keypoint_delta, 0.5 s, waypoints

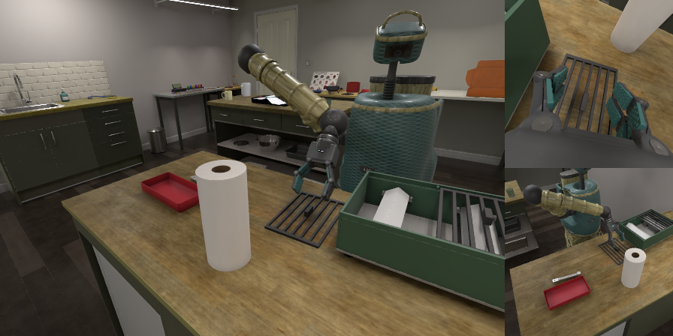R 155 362 660, -40 71 -58, -82 0 57, 78. Camera 453, -2 39 92, 100 4 0

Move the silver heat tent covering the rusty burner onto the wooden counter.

R563406457498505507506505502
